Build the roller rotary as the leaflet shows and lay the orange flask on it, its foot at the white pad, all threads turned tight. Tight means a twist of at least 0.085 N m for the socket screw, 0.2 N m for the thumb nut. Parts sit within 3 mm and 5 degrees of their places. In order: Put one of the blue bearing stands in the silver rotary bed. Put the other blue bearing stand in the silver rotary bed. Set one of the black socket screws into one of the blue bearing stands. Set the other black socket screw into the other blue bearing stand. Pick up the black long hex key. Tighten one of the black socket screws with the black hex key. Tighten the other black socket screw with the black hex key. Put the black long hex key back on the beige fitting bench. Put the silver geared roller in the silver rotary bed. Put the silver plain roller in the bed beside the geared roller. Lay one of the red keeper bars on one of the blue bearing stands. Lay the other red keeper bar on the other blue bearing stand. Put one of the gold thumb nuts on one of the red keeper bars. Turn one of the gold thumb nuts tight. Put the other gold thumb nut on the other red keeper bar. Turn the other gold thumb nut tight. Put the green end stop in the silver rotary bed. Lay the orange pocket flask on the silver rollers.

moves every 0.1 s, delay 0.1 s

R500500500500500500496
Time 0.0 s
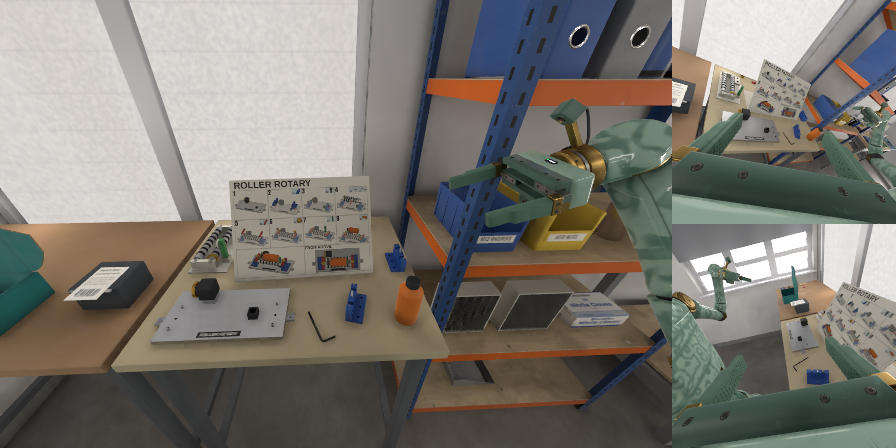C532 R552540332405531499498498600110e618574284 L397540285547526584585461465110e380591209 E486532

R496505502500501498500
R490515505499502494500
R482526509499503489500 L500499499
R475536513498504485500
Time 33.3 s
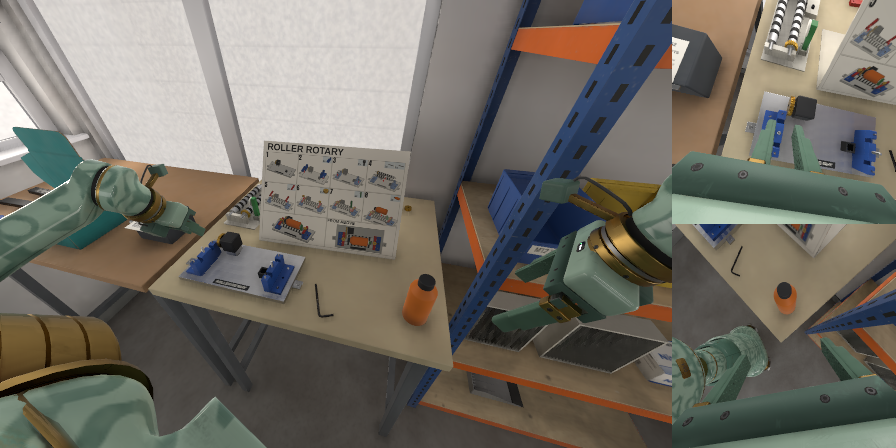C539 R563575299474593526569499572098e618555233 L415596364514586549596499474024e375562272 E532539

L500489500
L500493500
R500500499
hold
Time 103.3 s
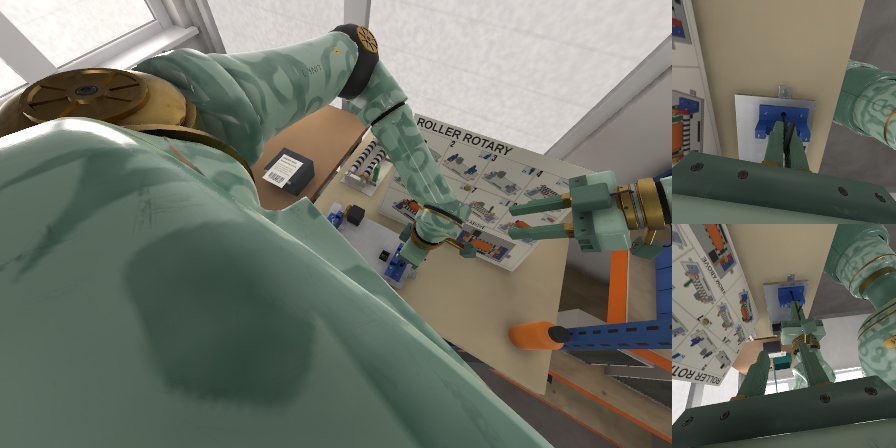C562 R580595301437574523465500406041e606566217 L547646302499600500453499412005e504552345 E550562

L499500500500445501500
L499500500500445501500
L499500500501444501500
L499500500501444501500
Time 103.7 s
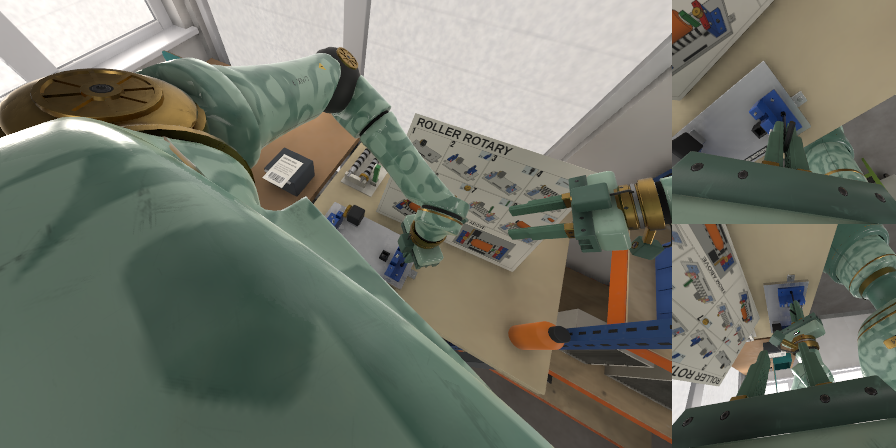C562 R580595301437574523465500406041e606566217 L547646302499600499525499403005e500558346 E550562

L499500500500444501500
L499500500500444501500
L500500500501444501500
L500500500501444501500
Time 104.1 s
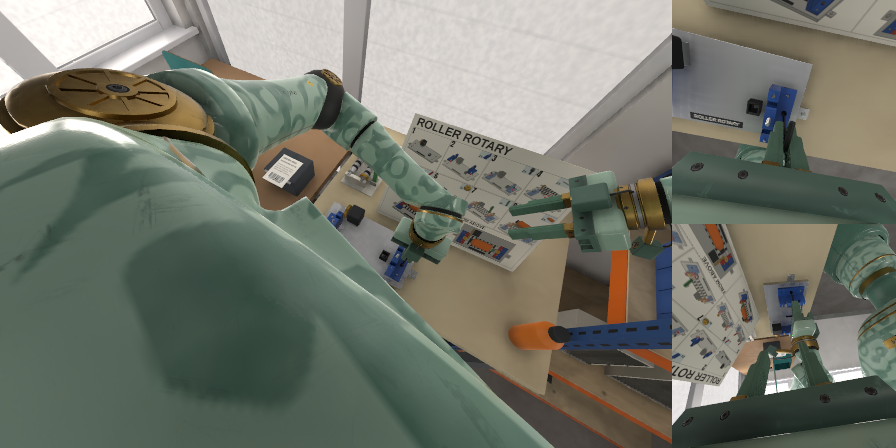C562 R580595301437574523465500406041e606566217 L547646301499600498590500455005e495566345 E550562

L499500499500445501500e491515495
L499500499500445501500
L500500500501444501500
L500501500501444501500
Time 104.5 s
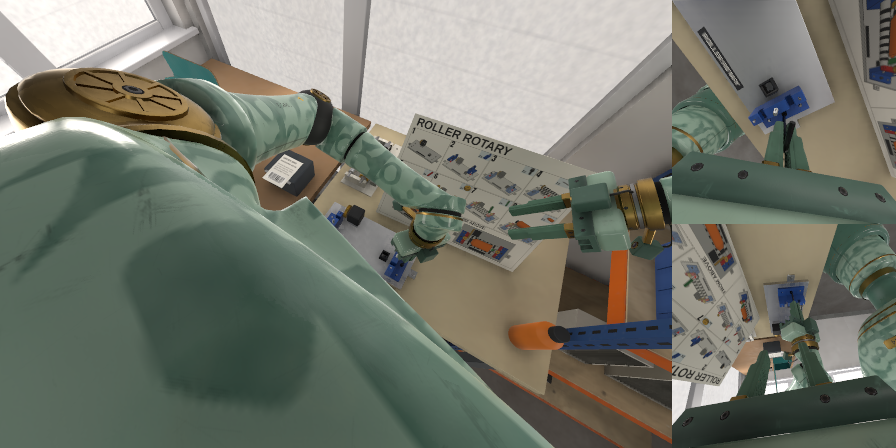C562 R580595301437574523465500406041e606566217 L547646301500600498593501538005e490573343 E550562

L500501500501448501500
L499502500501468500500
L499504500
L500504500500499500500
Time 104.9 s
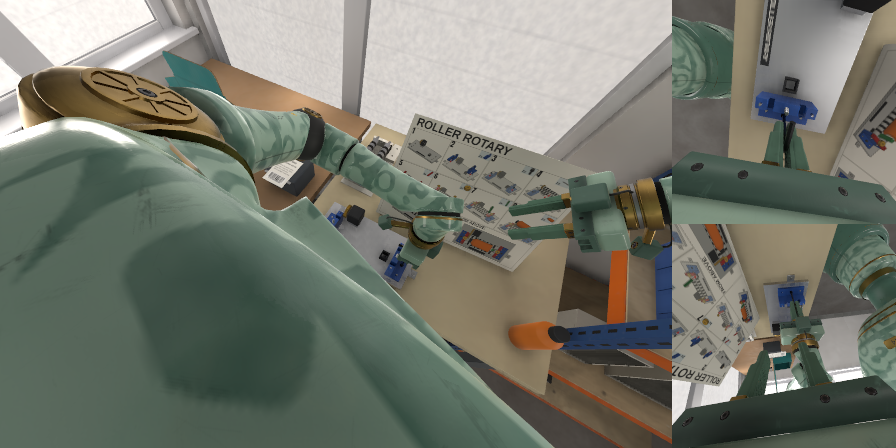C562 R580595301437574523465500406041e606566217 L548647302501600500554500584005e486580340 E550562

L500504499
L500503499
L500502500
hold
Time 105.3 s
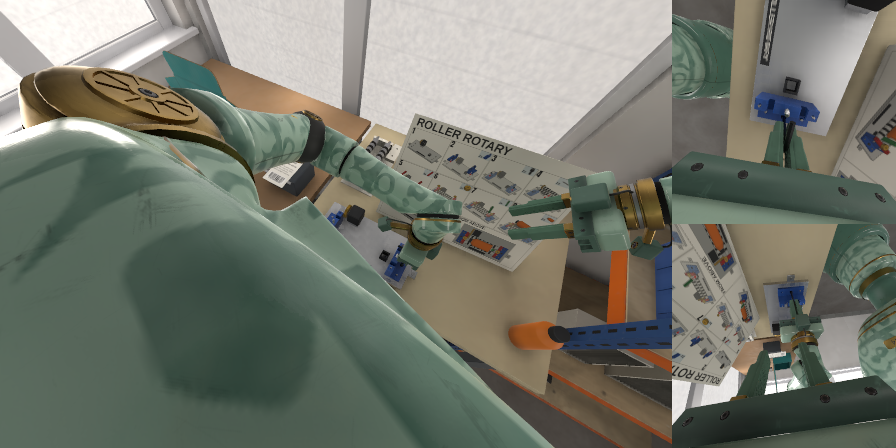C562 R580595301437574523465500406041e606566217 L548648301500600499554501584005e486581339 E550562

hold
L500500500500524499500
L500500500500548499500
L500500499500556499500
L500500499500556499500
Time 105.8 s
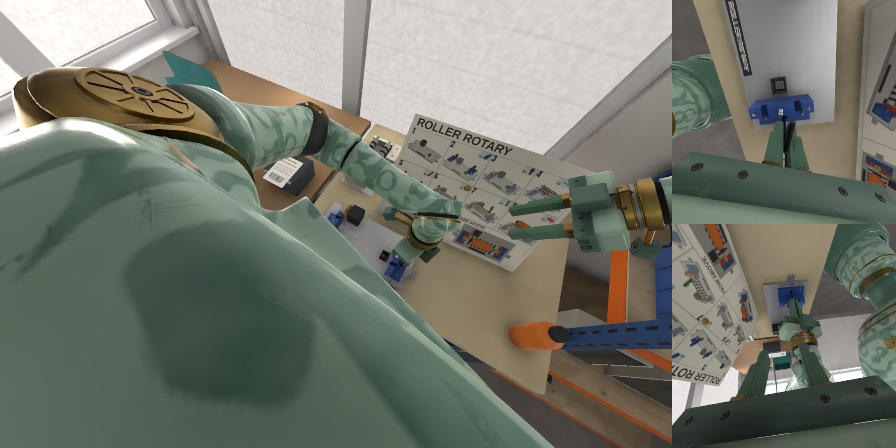C562 R580595301437574523465500406041e606566217 L548648302500600499591500541005e489576342 E550562

L500500499500556499500
L500500499499557499500e513480506
L500499499499557499500
L500499499500556499500
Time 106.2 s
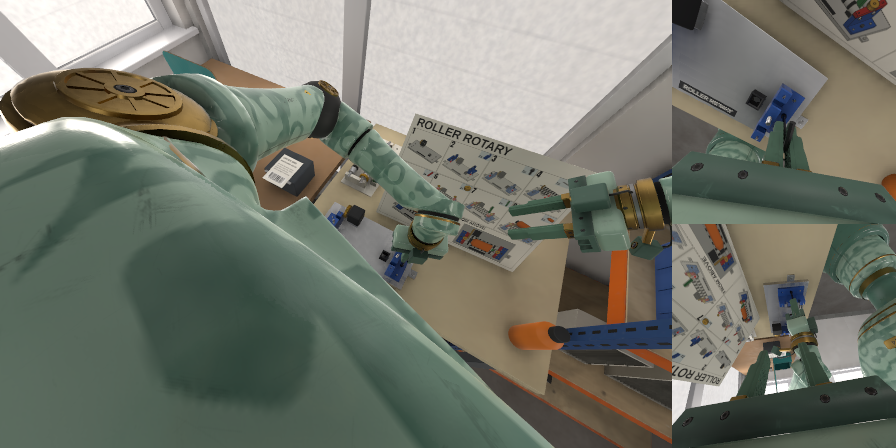C562 R580595301437574523465500406041e606566217 L547649302500600499590500457005e494568345 E550562

L500499499500556499500
L500499499499556499500
L500499499499556499500
L500499499500557499500
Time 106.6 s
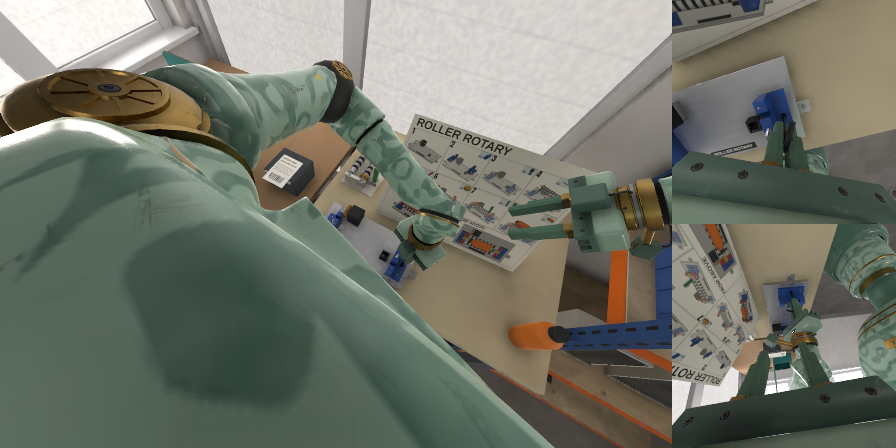C562 R580595301437574523465499406041e606566217 L547649302499600499537499407005e498562345 E550562

L501499499500557499500
L501499499500556499500e515481498
L501499499500556499500
L502499499499557499500
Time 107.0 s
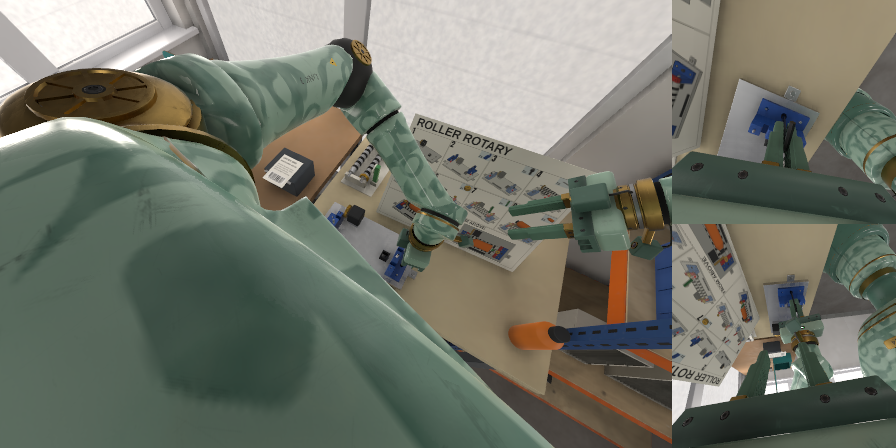C562 R580595301437574523465500406041e606566217 L547649302499600500453500412005e505554345 E550562

L502499499499557499500
L502499498499556498500
L502499498500556498500e507490497
L502498498500552498500
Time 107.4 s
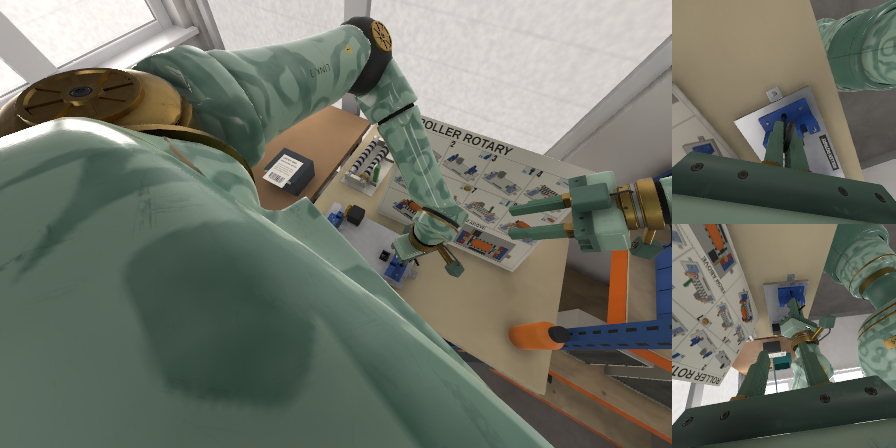C562 R580595301437574523465500406041e606566217 L547649302499600501402499478005e510547343 E550562

L502494498499530498500e506487498
L503490499499503499500
L502492499500474499500
L499497500500453501500
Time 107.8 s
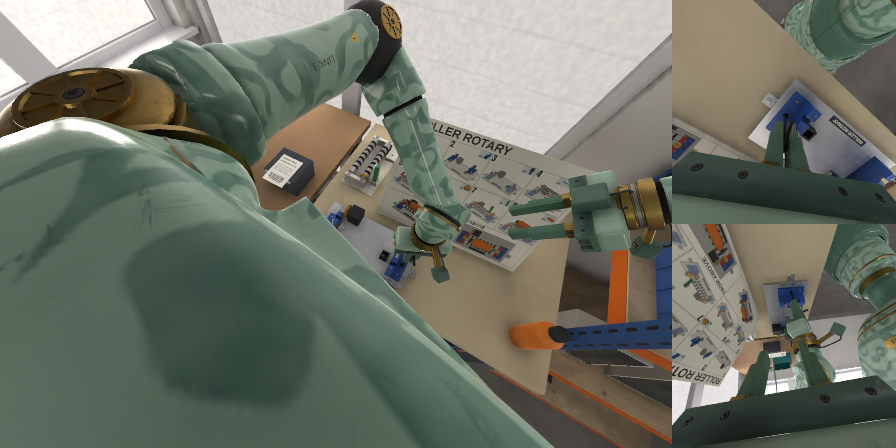C562 R580595301437574523465500406041e606566217 L548646302500600500400500506005e512543342 E550562

L498500501500445501500
L499500501500445501500
L500500500500445500500
L500500500501444500500
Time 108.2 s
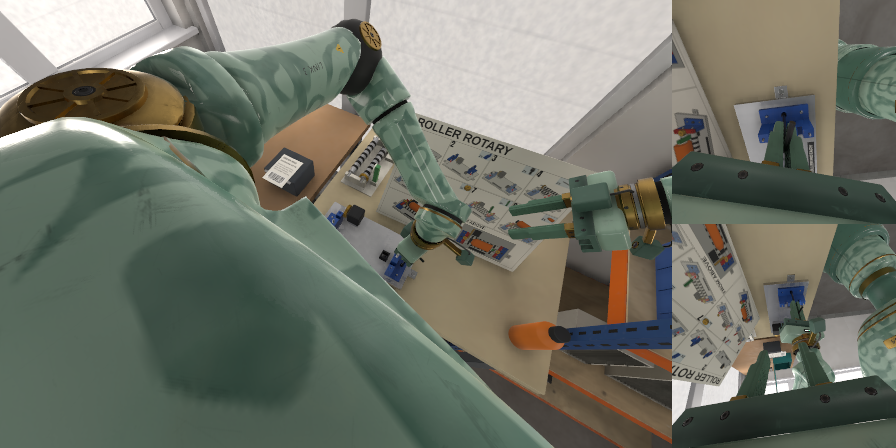C562 R580595301437574523465500406041e606566217 L547646302499600500427499432005e507549344 E550562

L499500500501444501500
L499500500500444501500
L499500500500444501500
L499500500500444501500
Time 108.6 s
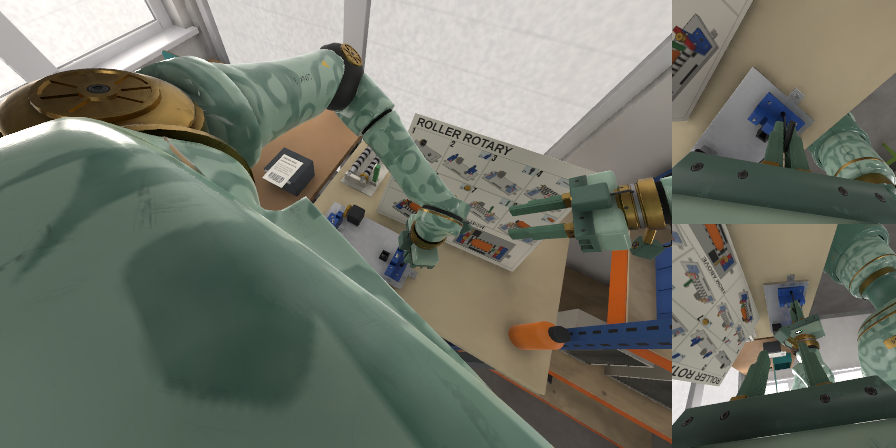C562 R580595301437574523465500406041e606566217 L547646302499600499504499400005e501556346 E550562

L499500500501444501500
L499500500501444501500
L499500500501445501500
L499500500500445501500
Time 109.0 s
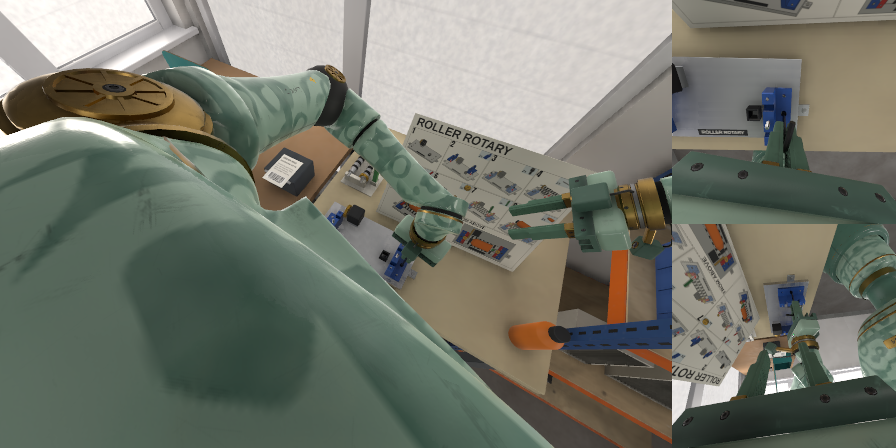C562 R580595301437574523465500406041e606566217 L547646302499600499584500446005e495566345 E550562

L500500500500444500500
L500501500501444501500
L499501499501444501500
L500500499501445501500e493511495
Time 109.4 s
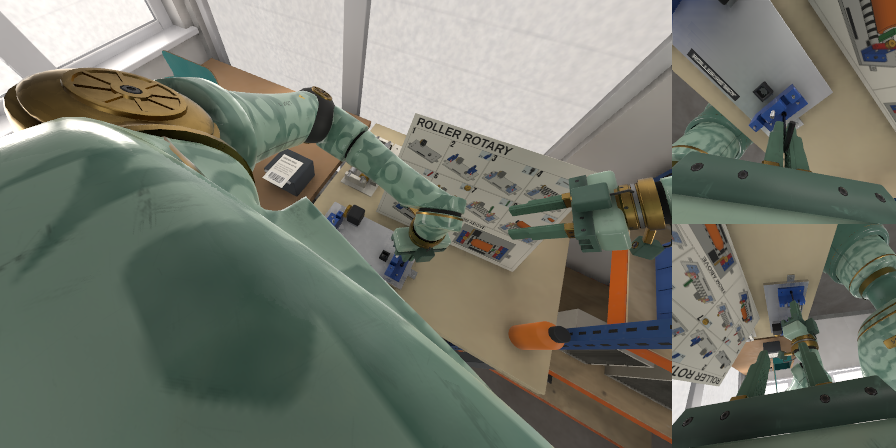C562 R580595301437574523465500406041e606566217 L548646302500600499598500518005e491572344 E550562

L500500500500445501500
L500500500500448501500
L499502500501468500500
L499504500501489500500
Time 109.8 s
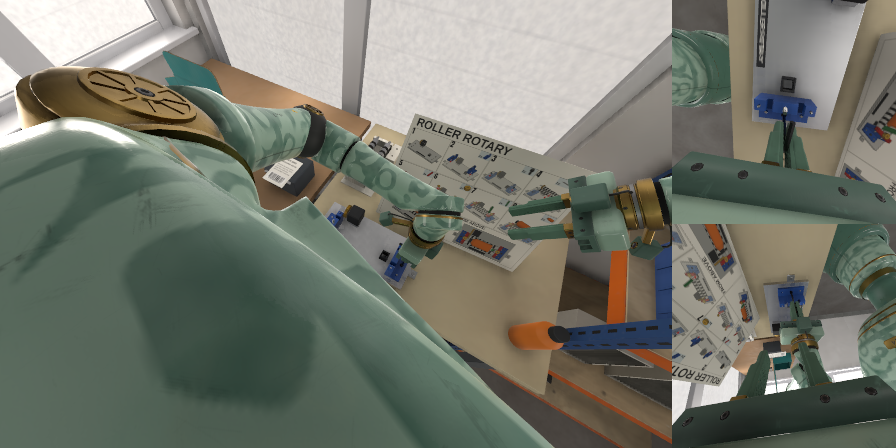C562 R580595301437574523465500406041e606566217 L547647301500600499556500583005e486579340 E550562

L500505500
L500504499
L500503500
L500501500
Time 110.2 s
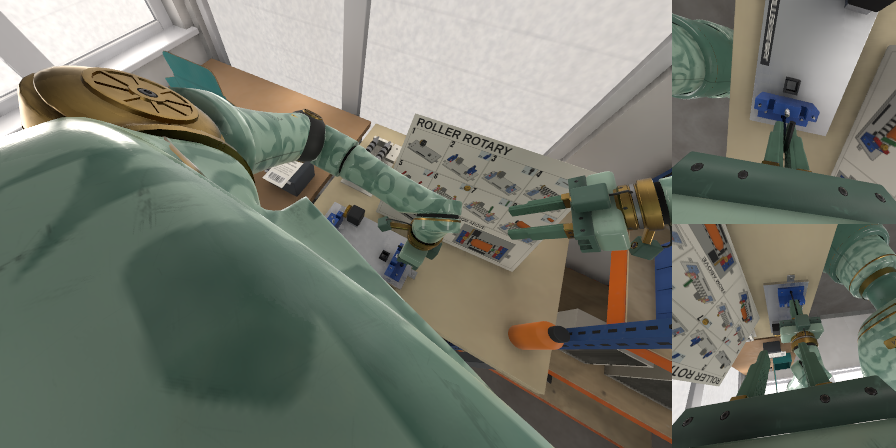C562 R580595301437574523465500406041e606566217 L548648301500600499554500584005e486580340 E550562

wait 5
L500501501
hold
hold
L500501500500524499500
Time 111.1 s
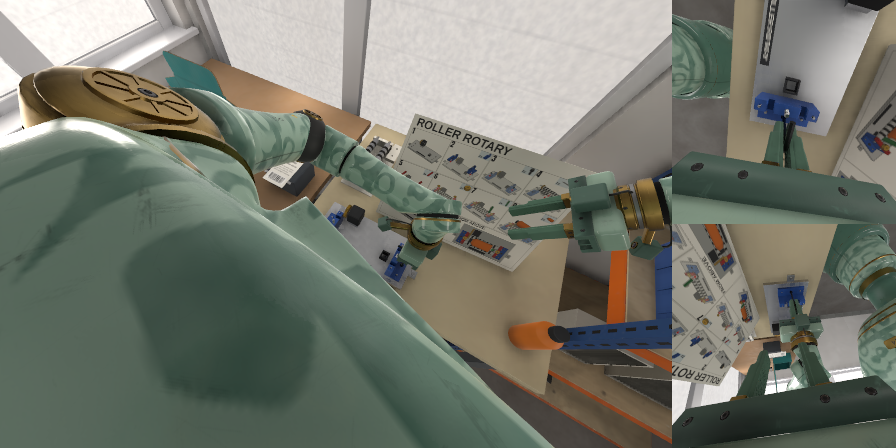C562 R580595301437574523465500406041e606566217 L548649302500600499554501584005e486580340 E550562

L500500500500548499500
L500500500500556499500
L500500499500556499500
L500500499500556499500e513480507
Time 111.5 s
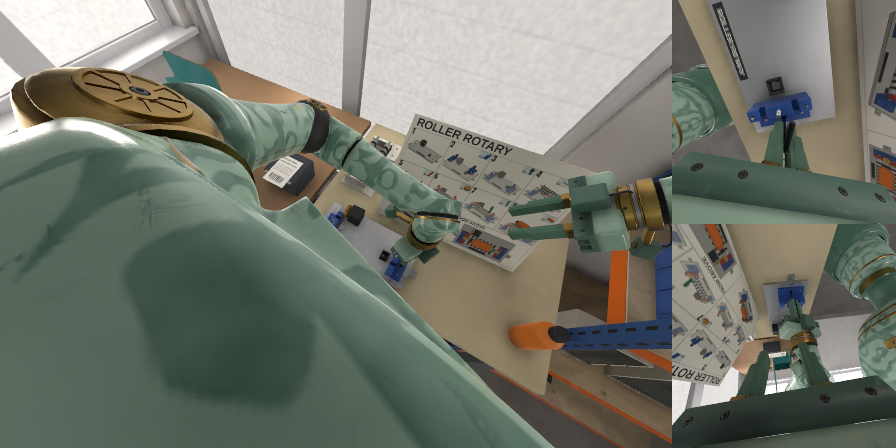C562 R580595301437574523465500406041e606566217 L548649302500600499591500541005e489576342 E550562

L500500499500556499500
L500500499500556499500
L500500499499556499500
L500500499499556499500
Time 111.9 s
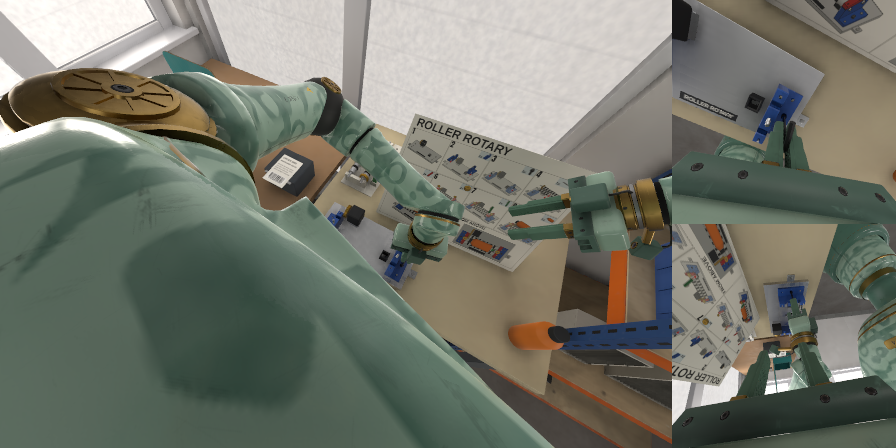C562 R580595301437574523465500406041e606566217 L547649302500600499586500448005e496566345 E550562

L500500499500556499500
L500500499500556499500
L500500500500556499500
L500500500499556499500e515481499
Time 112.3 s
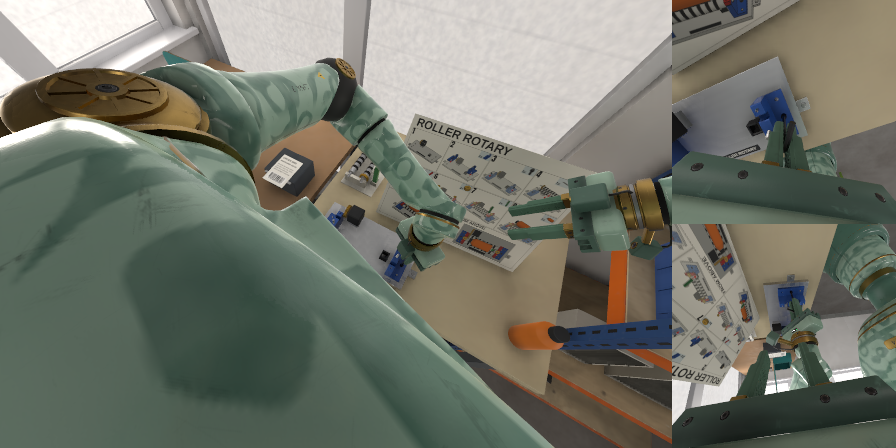C562 R580595301437574523465500406041e606566217 L547649302499600500527500404005e500560345 E550562

L501500500499553499500
L501500500500533499500
hold
hold
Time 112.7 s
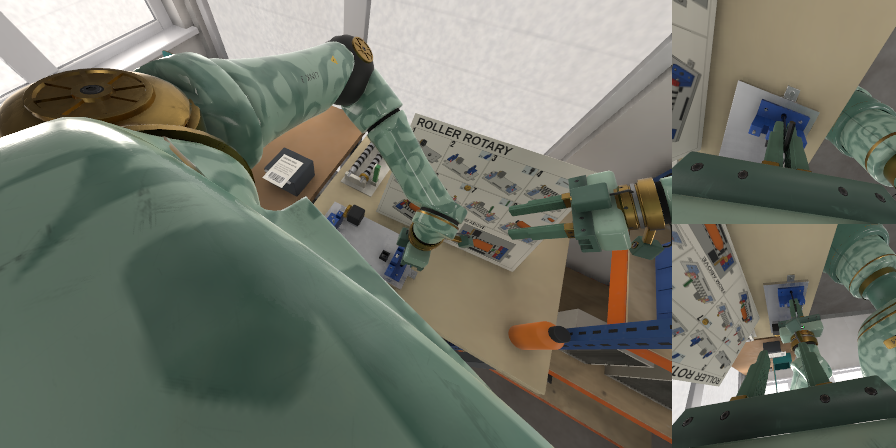C562 R580595301437574523465500406041e606566217 L547649302499600500457499410005e505553345 E550562

hold
L501500500500507500500
L501500499500515499500
L501501499500518499500
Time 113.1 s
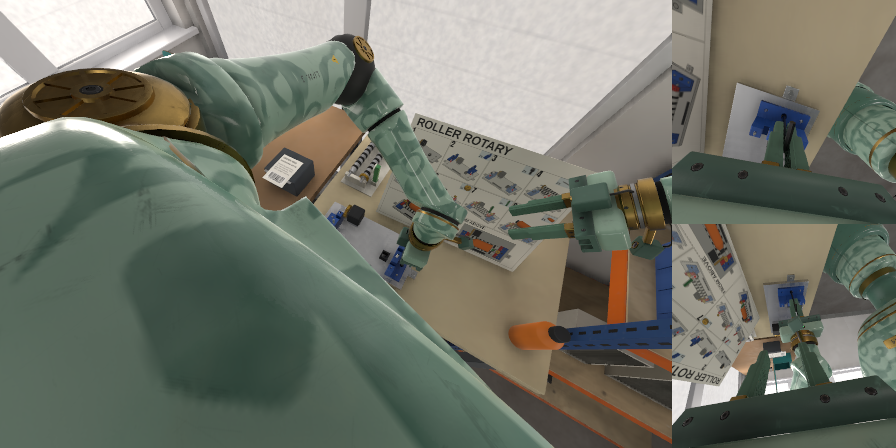C562 R580595301437574523465500406041e606566217 L547649302498600499450499413005e506552344 E550562

L501501499500518499500
L501501499500518499500
L501501499500518499500
L501501499500518499500
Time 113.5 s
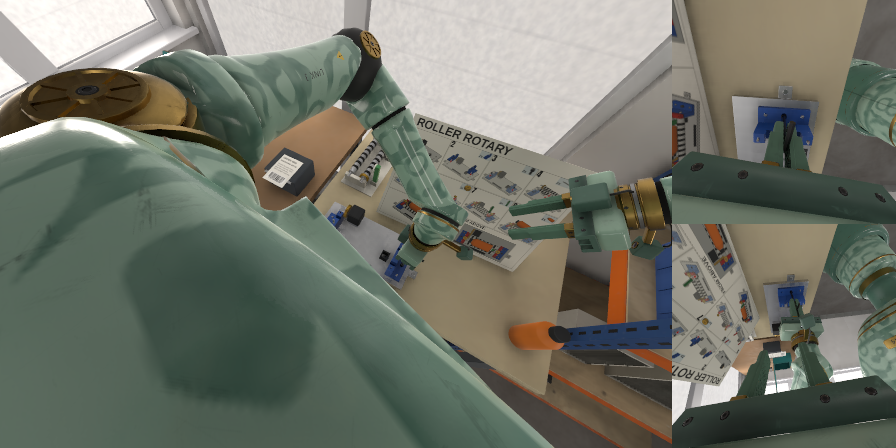C562 R580595301437574523465500406041e606566217 L547649302499600500431499427005e508551344 E550562

L501501499499518499500
L502501500499518499500
L502501499500518499500
L502501499500518498500
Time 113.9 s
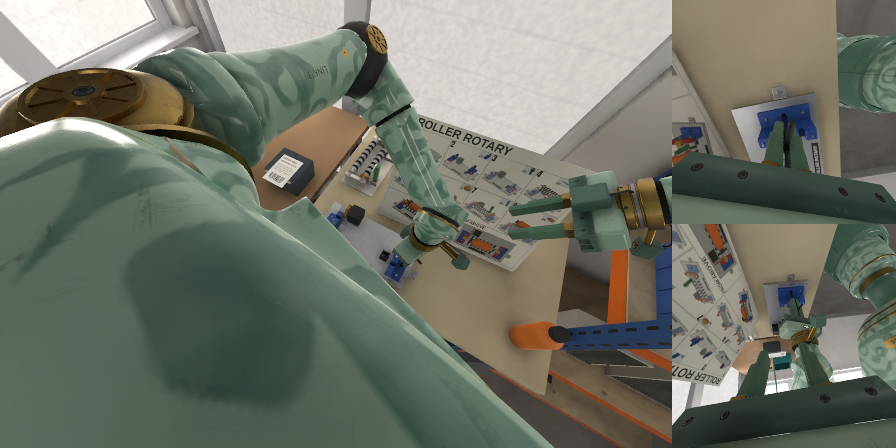C562 R580595301437574523465500406041e606566217 L547649302498600500414499449005e509549343 E550562

L502501499499518498500
L502500499499518499500
L502500499500519498500
L502500499500518498500e498502501
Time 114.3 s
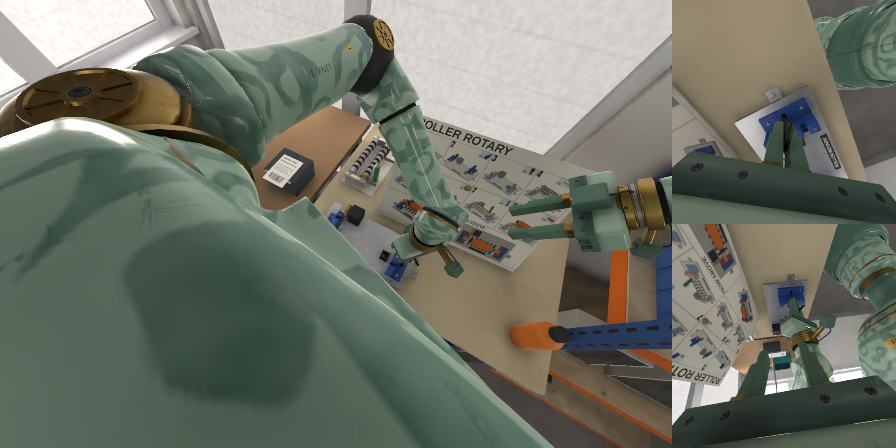C562 R580595301437574523465500406041e606566217 L547649302498600500404499474005e511546342 E550562

L502500499500518499500
L502500499499518499500
L502500499499518498500e498502501
L502500499499518498500e496504502
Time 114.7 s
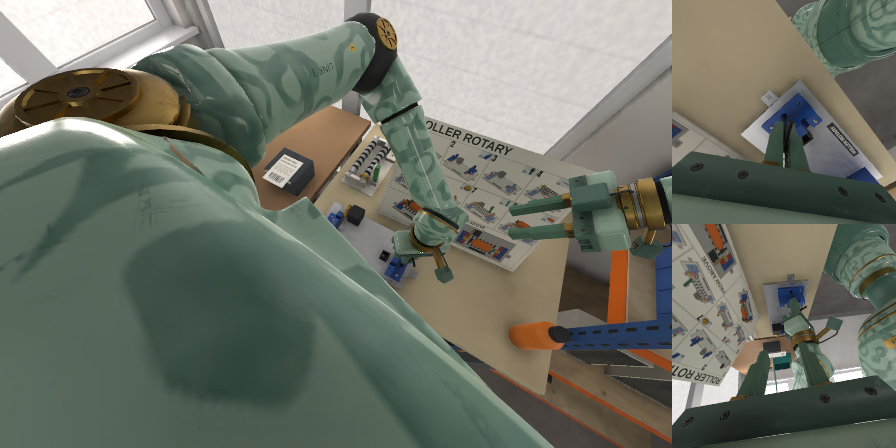C562 R580595301437574523465500406041e606566217 L547649302499600501400499501005e512546342 E550562

L502500499499518498500
L502500499499518498500e500500500
L503500499500518499500e498503501
L503500499500518499500
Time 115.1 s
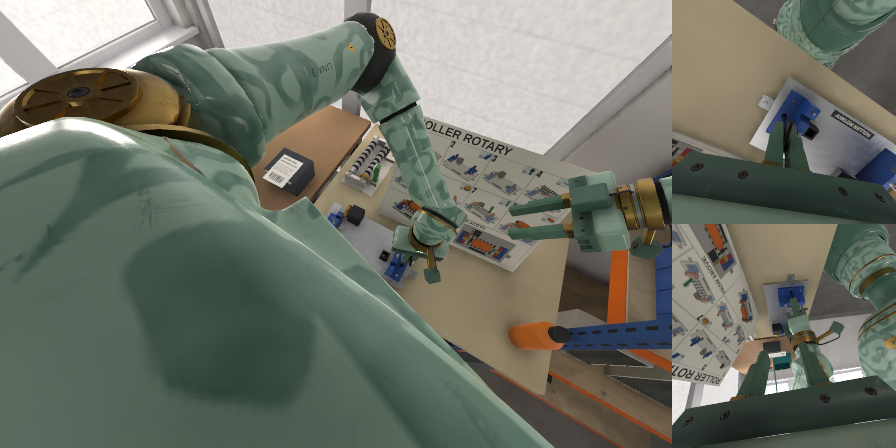C562 R580595301437574523465500406041e606566217 L547649302499600500404499528005e511546342 E550562

L503500499499518498500e498502501
L503500499499519498500
L503500499500519498500e498502501
L503500499500518498500
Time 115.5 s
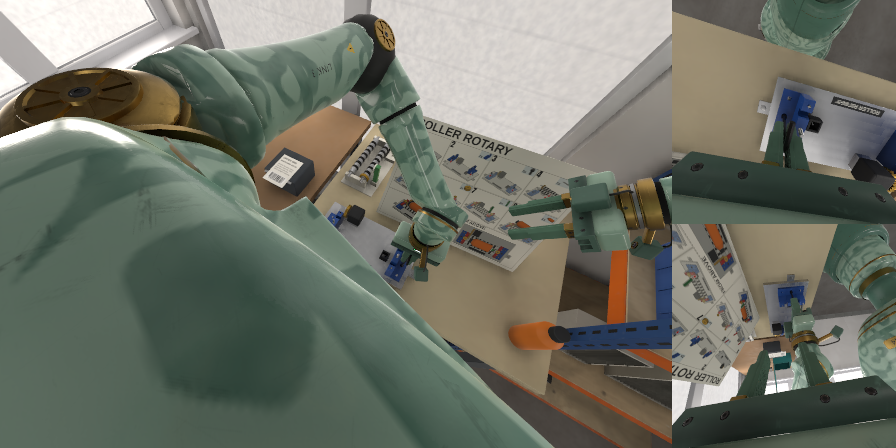C562 R580595301437574523465500406041e606566217 L547649302499600500415499553005e511546342 E550562

L503500499499517498500e498502501
L500500500500495500500e500501500
hold
hold
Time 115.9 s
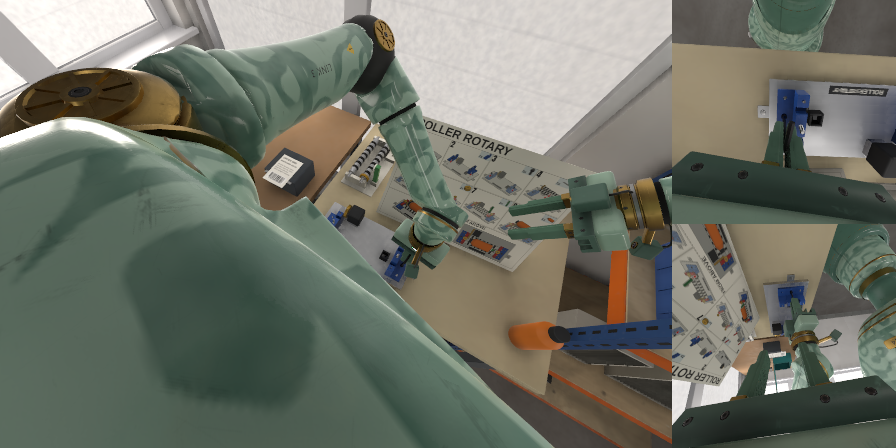C562 R580595301437574523465500406041e606566217 L547649302498600501423498564005e511547342 E550562

hold
hold
L502499498500506498500
L503499498500510497500
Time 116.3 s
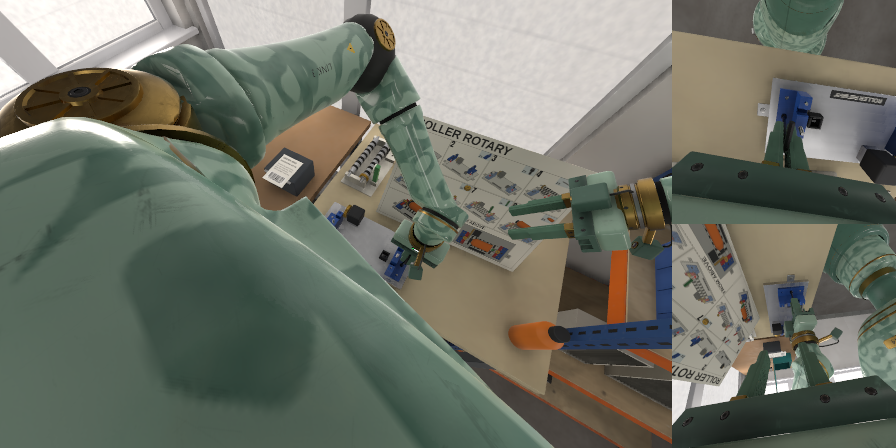C562 R580595301437574523465500406041e606566217 L547649302498600501420498561005e511546342 E550562

L504499498500508497500
L504499498
hold
hold
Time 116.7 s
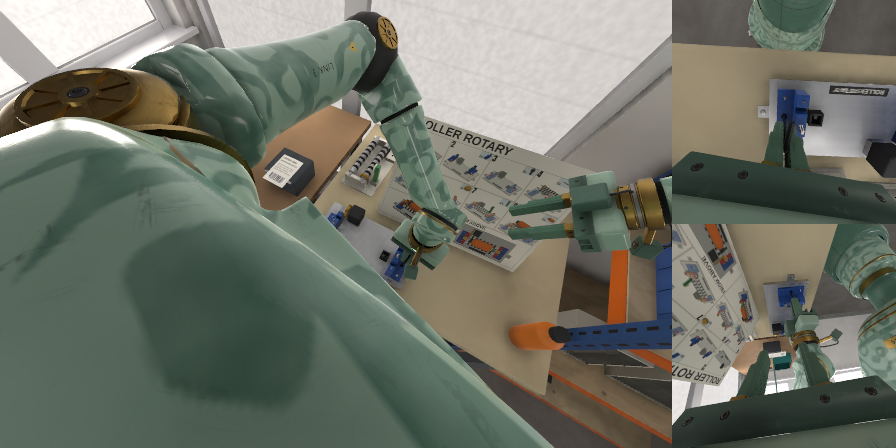C562 R580595301437575523465500406041e606566217 L547649302499600501427499568005e512546342 E550562

L504499498499506498500e496504502
L504499498499511498500e494506503
L504499498499509498500e495504503
hold
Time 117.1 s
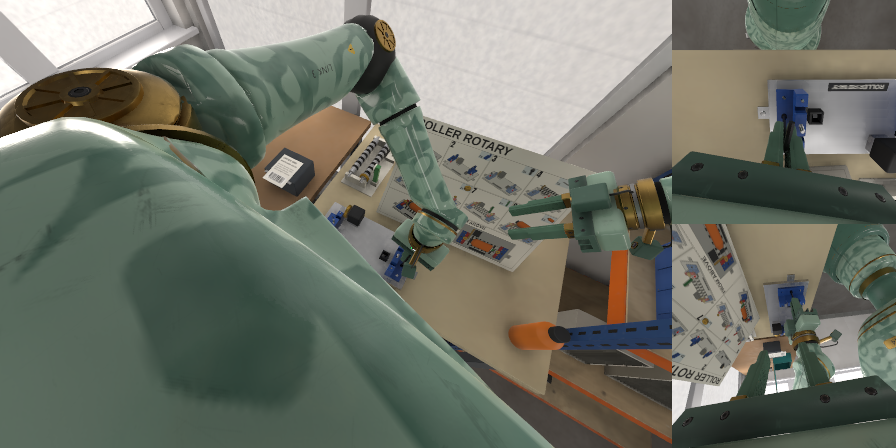C562 R580595301437574523465500406041e606566217 L547649302499600501432498573005e511547342 E550562

hold
hold
L504499498499494497500
L504496498499490497500
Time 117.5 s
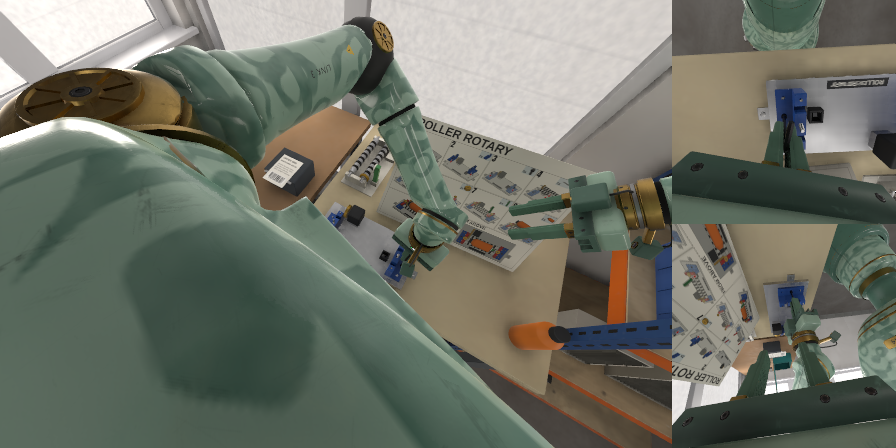C562 R580595301437574523465500406041e606566217 L547649302499600501433498574005e511547342 E550562

L503485498499498498500
L502472499499507498500
L494462503500502500500
L487455507500490500500
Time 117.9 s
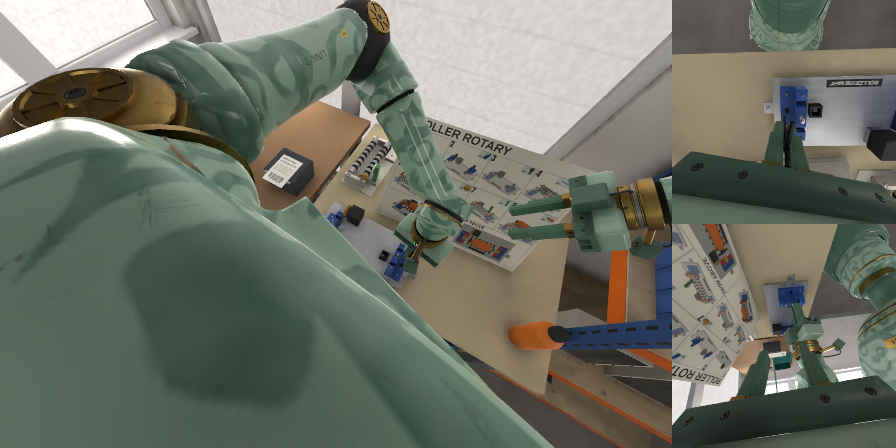C562 R580595301437574523465500406041e605566217 L547638302502600500431501573005e507540346 E550562

L477455513500477501500
L470461518499468501500
L467472520499463501500
L466483521499462501500
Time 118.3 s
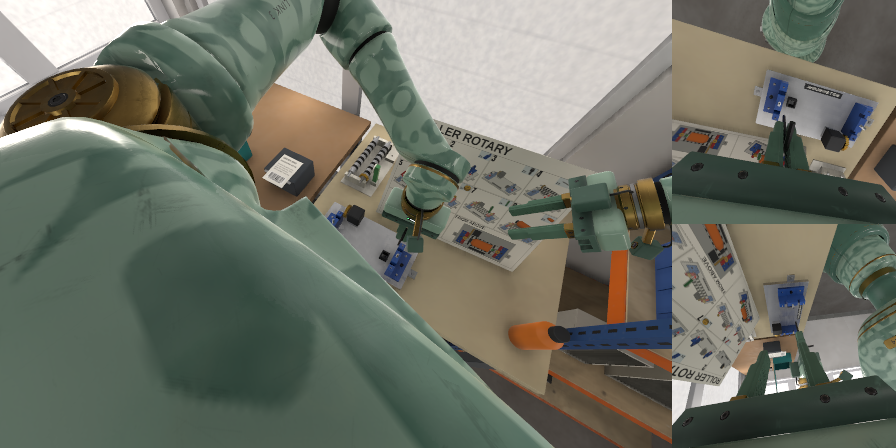C562 R580595301437574523465500406041e606566217 L537623308502600500410502543005e496531352 E550562

L465493521500462501500
L466499521500461502500
L466501521499461501500
L466501521500462501500
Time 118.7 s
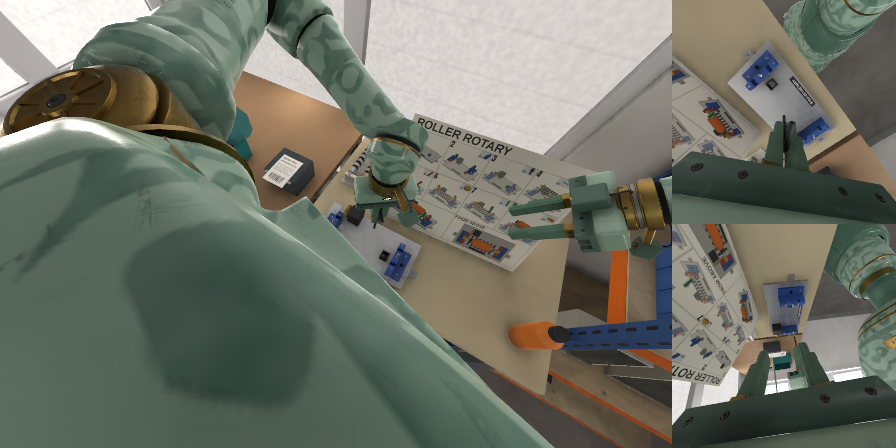C562 R580595301437574523465500406041e606566217 L523620317501600500401501486005e475531358 E550562

L466503521500463501500
L467505520500463501500
L467512520500462500500
L468520520500463500500
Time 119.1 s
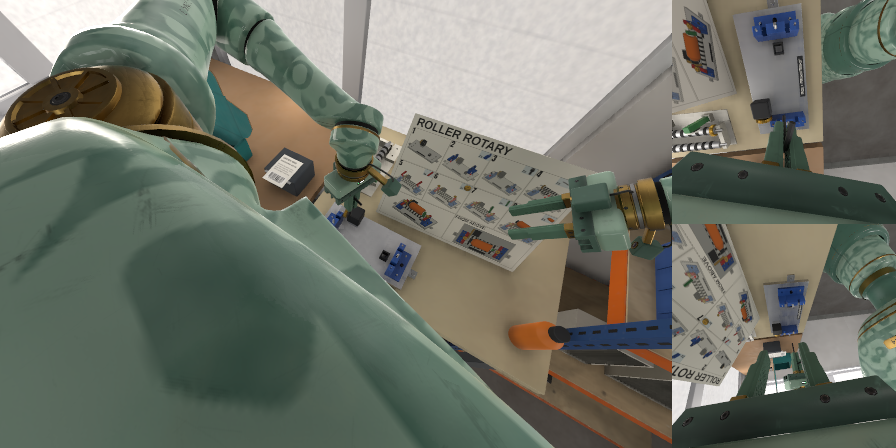C562 R580595301437574523465500406041e606566217 L508622326501600499425501434005e453535358 E550562

L471529519500467501500
L476535515500472500500
L485532509500482500500
L494524503500493500500
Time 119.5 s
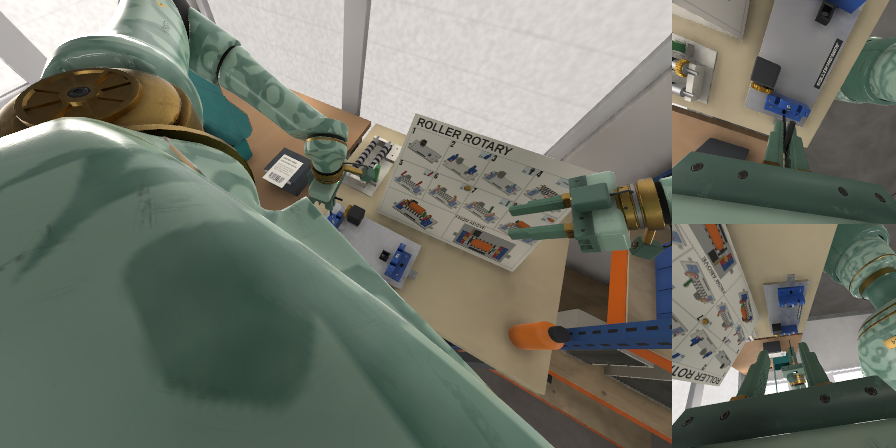C562 R580595301437574523465500406041e606566217 L497635333501600499463500407005e439541355 E550562

L499515500e509504502
L500509500
hold
hold
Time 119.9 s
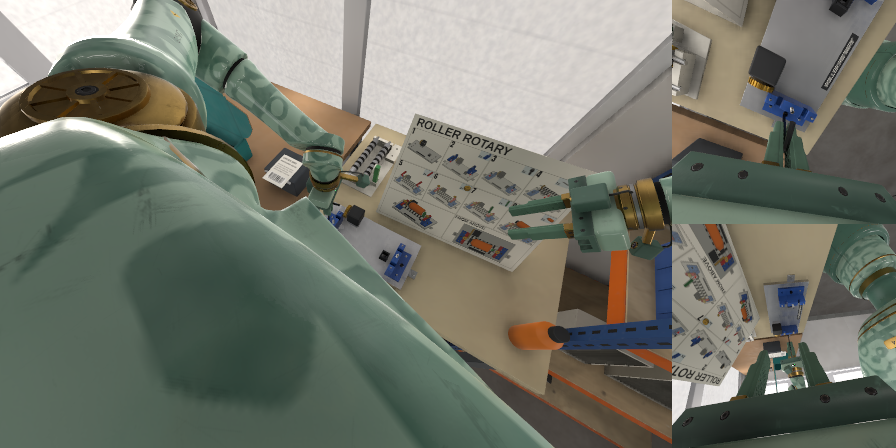C562 R580595301437574523465500406041e606566217 L496642334501600499465500406005e441543355 E550562

hold
hold
hold
L501500500501476501500
L501500500501453502500
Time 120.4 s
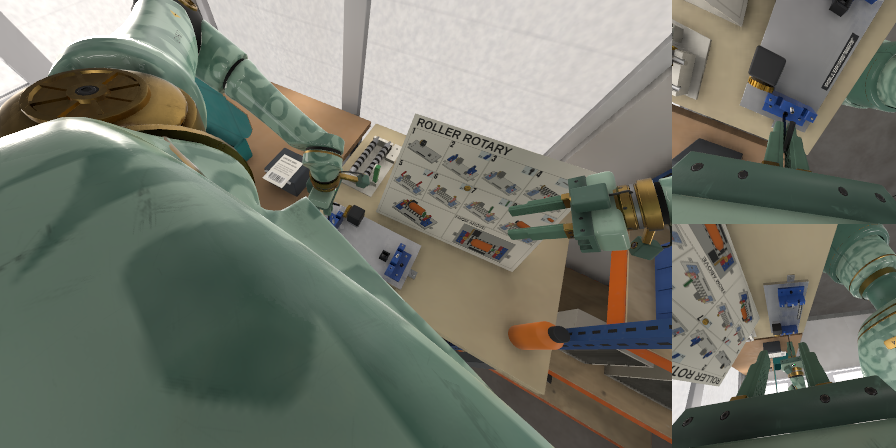C562 R580595301437574523465500406041e606566217 L496642334501600500470500405005e441543355 E550562

L500499499500446502500
L499499499500445501500
L499500500500445500500e497504498
L500500500500445500500
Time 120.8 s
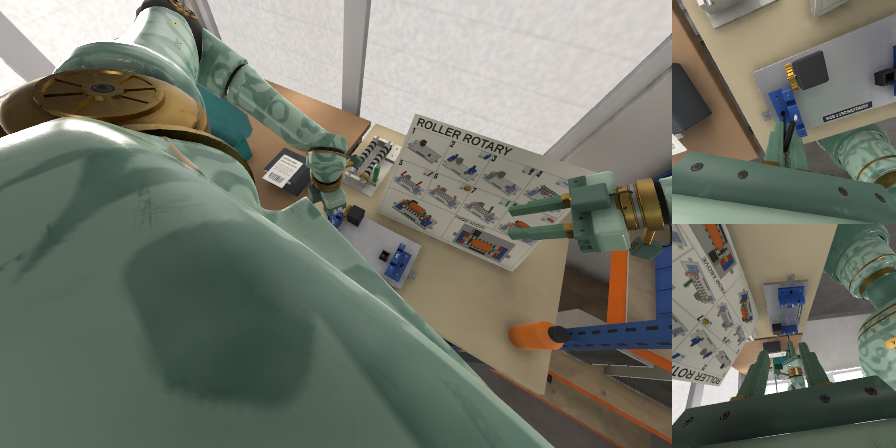C562 R580595301437574523465500406041e606566217 L496642334499600500550500413005e440546354 E550562

L501499500500445500500
L499499499500445500500
L499500500501445500500
L499500500501445500500
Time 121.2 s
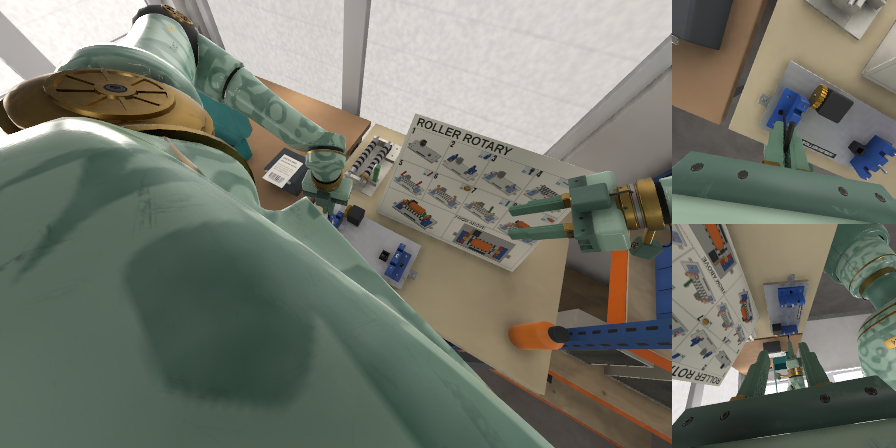C562 R580595301437574523465500406041e606566217 L497641334500600499598500479005e438548353 E550562

L500500500500445500500e498502499
L500499500500445500500
L500499500500445500500
L499500499500449500500
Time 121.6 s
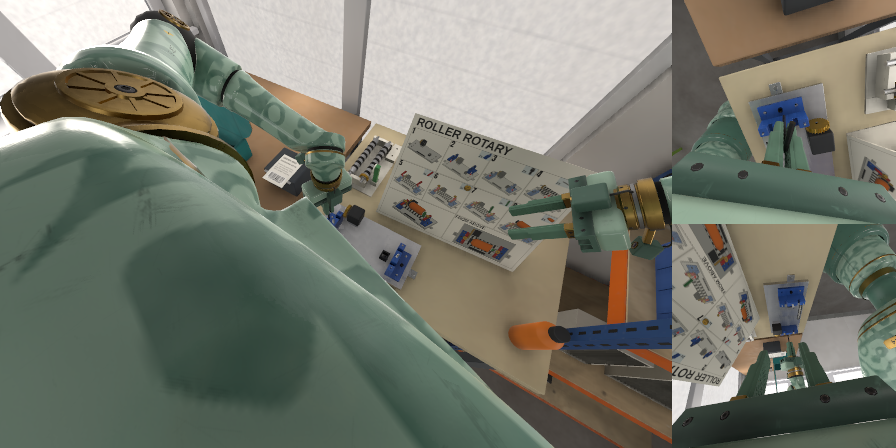C562 R580595301437574523465500406041e606566217 L497641334500600500581500559005e437549352 E550562

L500500499500468500500
hold
hold
L500500500500500500500
